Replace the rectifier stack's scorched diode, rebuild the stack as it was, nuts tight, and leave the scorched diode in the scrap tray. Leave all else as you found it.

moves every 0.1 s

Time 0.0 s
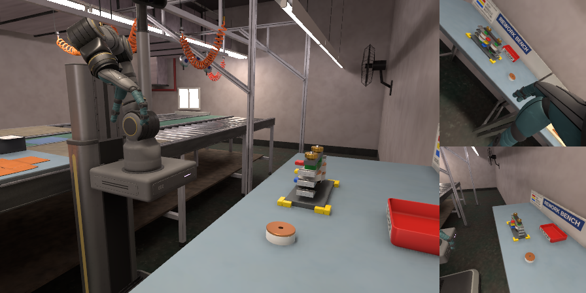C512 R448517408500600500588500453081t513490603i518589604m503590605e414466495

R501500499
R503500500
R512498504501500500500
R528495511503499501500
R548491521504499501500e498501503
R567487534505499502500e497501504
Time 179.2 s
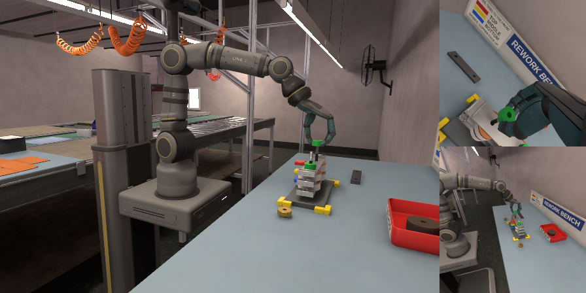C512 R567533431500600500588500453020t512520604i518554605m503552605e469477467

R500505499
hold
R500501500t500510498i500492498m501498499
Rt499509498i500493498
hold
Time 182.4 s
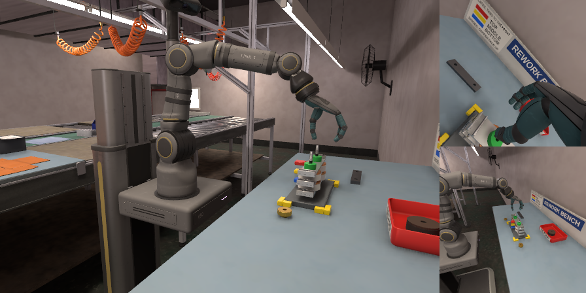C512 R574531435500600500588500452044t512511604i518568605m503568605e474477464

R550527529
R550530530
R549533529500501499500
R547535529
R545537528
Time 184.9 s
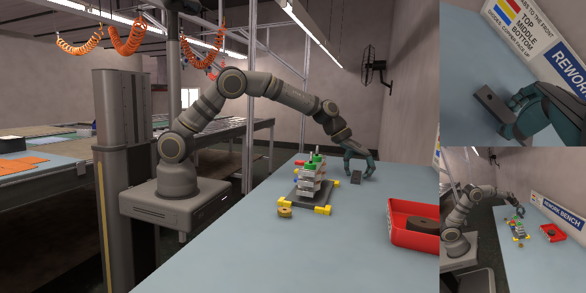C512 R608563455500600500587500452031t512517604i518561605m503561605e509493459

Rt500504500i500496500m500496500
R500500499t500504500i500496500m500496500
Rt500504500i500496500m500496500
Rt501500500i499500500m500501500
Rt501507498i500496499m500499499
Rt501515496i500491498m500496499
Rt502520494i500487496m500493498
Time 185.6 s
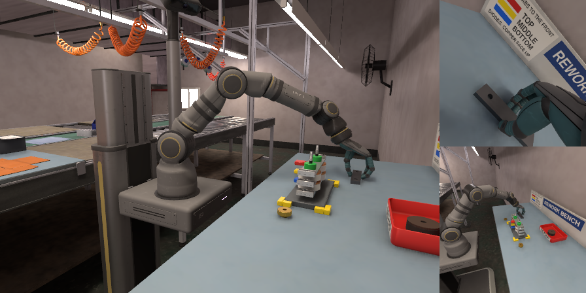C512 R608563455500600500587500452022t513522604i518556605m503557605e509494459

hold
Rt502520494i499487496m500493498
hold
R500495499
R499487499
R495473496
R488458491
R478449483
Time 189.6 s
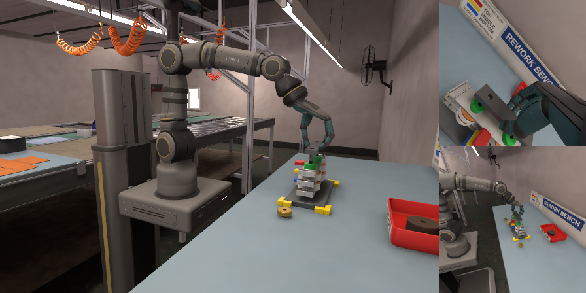C512 R561533421500600500588500453021t511523604i518556605m504556605e468477467

R500504500
hold
hold
hold
R500496499
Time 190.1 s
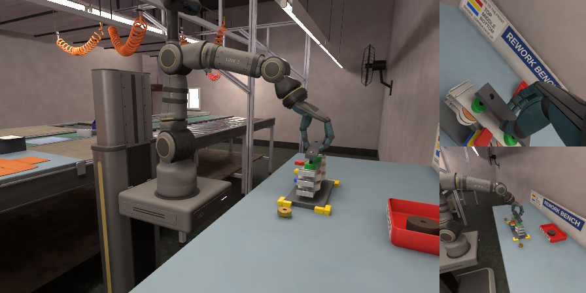C512 R561534421500600500588500453021t511523604i518556605m504557605e468477467

R500493499
R500490499
R500489499t503519494
R500491499
hold
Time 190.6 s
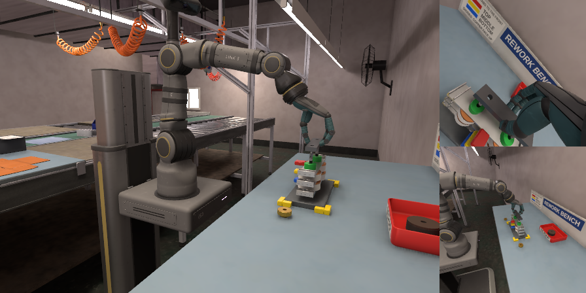C512 R561531421500600500588500453021t512523604i518556605m504556605e467477467

hold
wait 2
R501500500500501500500
R501501500498502500500
R501503500498503500500
R500504500
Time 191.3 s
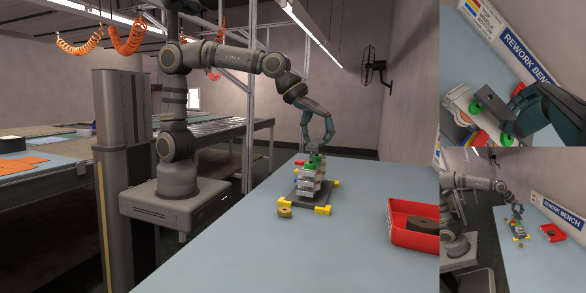C512 R561531421500600498588500452021t512523604i518556605m504556605e467477468

R500504500
R500504499
R500504499
R500505499
R500504500
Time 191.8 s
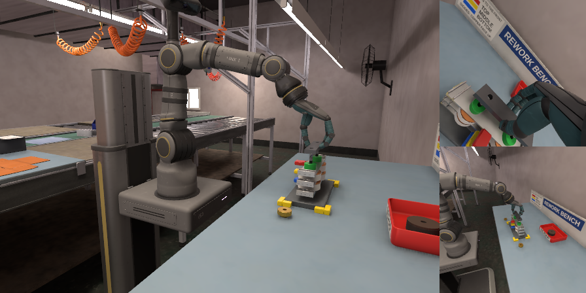C512 R561533421500600498587499451021t512523604i518556605m504556605e467477468

R500503500
hold
hold
R500499499
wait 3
R500506499
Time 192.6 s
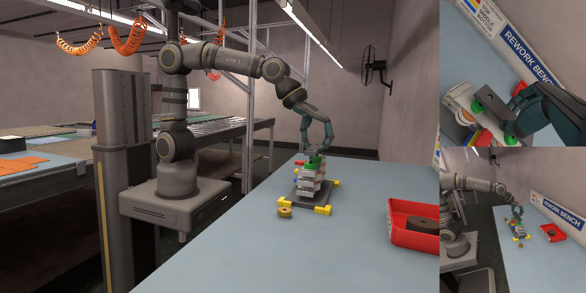C512 R561534421500600498587499451021t512523604i518556605m504556605e468477468

R500512499
R500516499
R500514500
R500509500
hold
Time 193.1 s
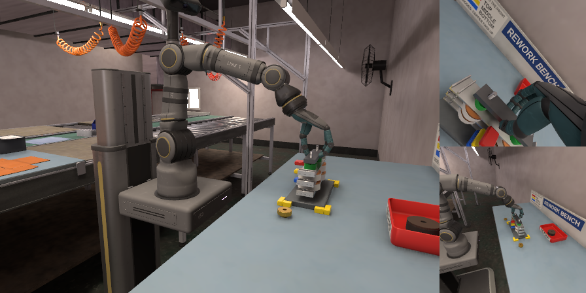C512 R561539421500600498587499451021t512523604i518556605m504556605e468477467

Rt503519494
R500500499
hold
hold
hold
R500500500t502515495i500490497m500495498
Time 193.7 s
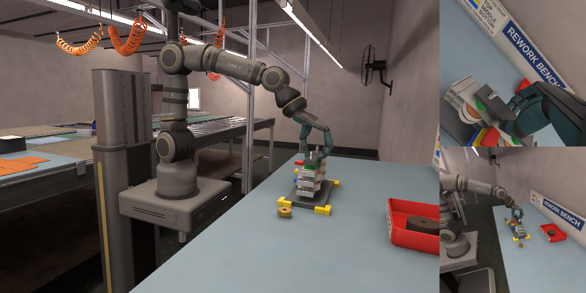C512 R561540421500600498587499451021t513523604i518556605m504556605e468477467

R500501500t501505499i500497499m500498499
Rt500499500i500501500m500501500
Rt500499500i500501500m500501500
Rt500498500i500502500m500502500
R500499499t500498500i500502500m500502500
R500492499t500494500i500505500m500506500
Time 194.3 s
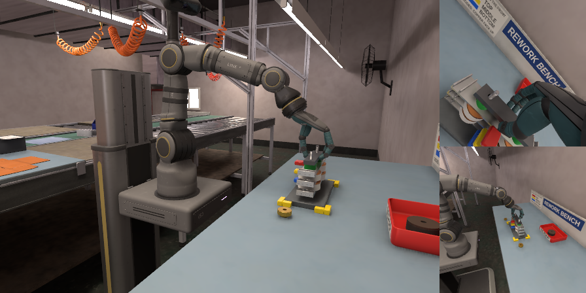C512 R561540421500600498587499451027t512519604i518559605m504559605e468477467

R499484498t500490500i500509500m500510500
R496476494t500492500i500508500m500508500
R490472487
R480476474
R471484462501499500500
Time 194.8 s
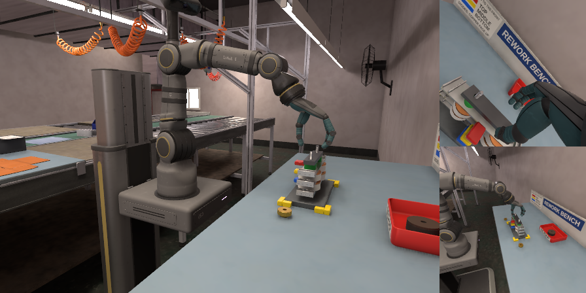C512 R557531417500600498587499451044t512511604i518567605m504568605e467477468

R464496453
R461506449501499500500
R462517449501499500500
R464526451
R468536455501499500500
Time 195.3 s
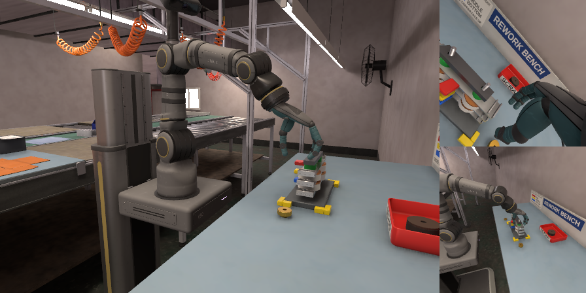C512 R542536398500600500588500452045t512511604i518567605m504568605e466477466

R472544461
R478551470
R484553478
R491547487
R495536493
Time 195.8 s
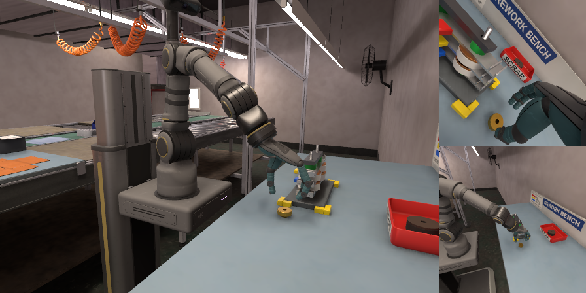C512 R535554388500600500588500453045t512511604i518568605m504568605e471477459

R498522497
hold
hold
hold
hold
R501507500t500504500i500497500m500497500
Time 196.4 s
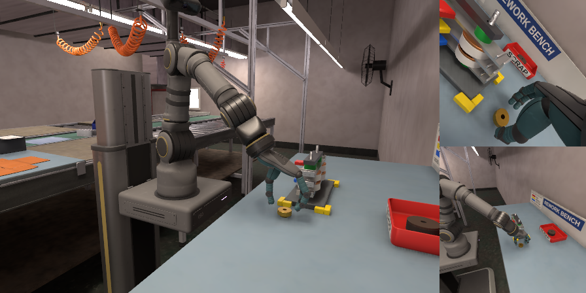C512 R535558388500600500588500453045t512511604i518568605m504568605e472478457

R502512499t500506500i500495500m500495500
R502515499t500506500i500495500
R501512499t500505500i500495500m500495500
Rt500504500i500495500m500495500
Rt500504500i500495500m500495500
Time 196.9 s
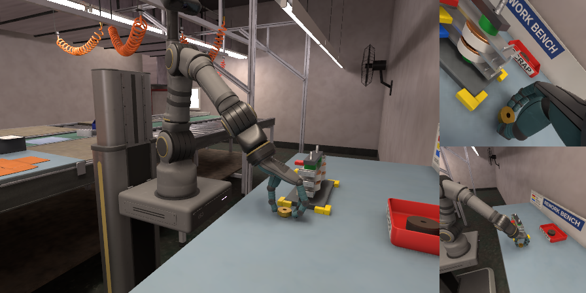C512 R535563388500600500588500453030t512518605i518560605m504561605e474478455

R500501500t500504500i500495500m500495500
Rt500504500i500495500m500495500
Rt500499500i500499500m500495500
Rm500495500
Rt501506499i500496499m500500499
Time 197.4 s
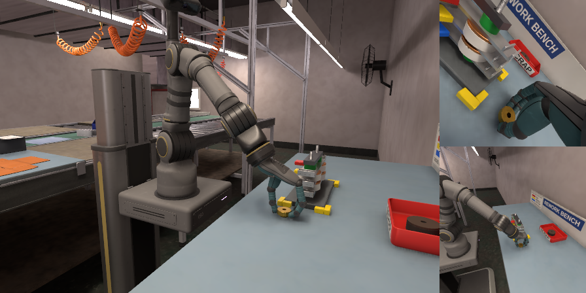C512 R535563388500600500588500453025t512518605i518557606m504555605e474478455

Rt501512497i499493498m500500499
Rt501511498i500494499
Rt501510498m500498500
Rt501510498i500493498m500498499
Ri499492498
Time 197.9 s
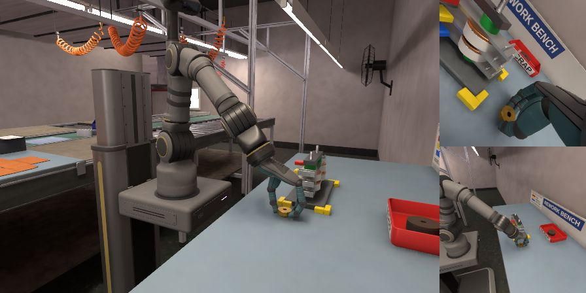C512 R535563388500600500588500453022t512521604i518556606m503556605e474478455

R500496499t501510498
R500488499t501511498i499492498
R502473501m500498500
R505458505
R511446511t502511497i500491497m500497499
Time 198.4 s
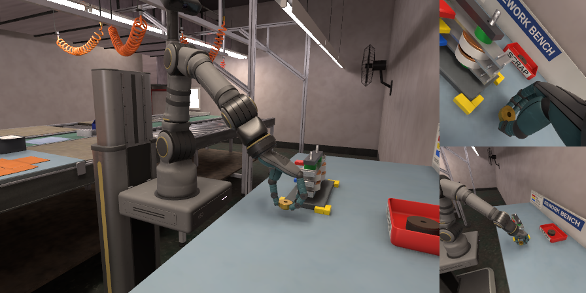C512 R535557388500600500588500453022t512521605i518556606m503556605e472478457

R516442519t502513497i500490497
R523444527500500499500t502514496
R529449534i499490497
R534456540
R537465543499500499500
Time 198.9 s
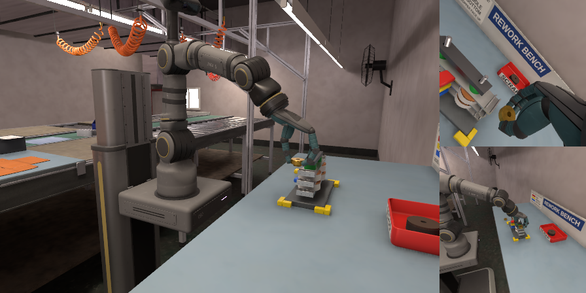C512 R544536398501600500588499453021t512522604i518556605m503555605e467477464

R535476541
R529489533500500499500
R520497522
R511501512
hold
